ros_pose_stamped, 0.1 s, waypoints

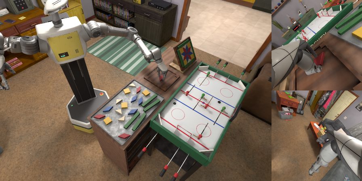R 376 -367 437, -1 0 -100, 91 -42 0, 104, tips 9 -10 133, 25 112 135, 7 113 135, -11 113 131. L 478 673 53, 1 0 -100, -97 -23 -1, 18, tips 15 -27 134, 16 -75 135, 7 -48 70, -11 -46 62. Base. Camera 1293 -21 1129, -56 30 -77, 46 89 0
right_pose: {position: {x: 0.3758, y: -0.3671, z: 0.4369}, orientation: {x: -0.843, y: -0.538, z: 0.003, w: 0.001}}
right_gripper: {position: 0.1037}
right_thumb: {thumb_x: 0.0088, thumb_y: -0.0100, thumb_z: 0.1331}
right_index: {index_x: 0.0249, index_y: 0.1123, index_z: 0.1349}
right_middle: {middle_x: 0.0065, middle_y: 0.1127, middle_z: 0.1353}
right_ring: {ring_x: -0.0114, ring_y: 0.1131, ring_z: 0.1313}
left_pose: {position: {x: 0.4785, y: 0.6734, z: 0.0532}, orientation: {x: -0.786, y: 0.619, z: -0.003, w: 0.005}}
left_gripper: {position: 0.0179}
left_thumb: {thumb_x: 0.0148, thumb_y: -0.0274, thumb_z: 0.1342}
left_index: {index_x: 0.0164, index_y: -0.0751, index_z: 0.1352}
left_middle: {middle_x: 0.0071, middle_y: -0.0480, middle_z: 0.0696}
left_ring: {ring_x: -0.0109, ring_y: -0.0460, ring_z: 0.0616}
base: {forward: 0.0000, left: 0.0000, turn_left: 0.000}

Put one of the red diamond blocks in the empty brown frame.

right_pose: {position: {x: 0.3756, y: -0.3677, z: 0.4368}, orientation: {x: -0.843, y: -0.538, z: 0.002, w: 0.002}}
left_pose: {position: {x: 0.4789, y: 0.6731, z: 0.0539}, orientation: {x: -0.782, y: 0.623, z: -0.004, w: 0.002}}
left_gripper: {position: 0.0035}
left_thumb: {thumb_x: 0.0137, thumb_y: -0.0335, thumb_z: 0.1323}
left_index: {index_x: 0.0173, index_y: -0.0698, index_z: 0.1340}
left_middle: {middle_x: 0.0071, middle_y: -0.0481, middle_z: 0.0696}
left_ring: {ring_x: -0.0109, ring_y: -0.0461, ring_z: 0.0616}
base: {forward: -0.0001, left: -0.0003, turn_left: -0.001}
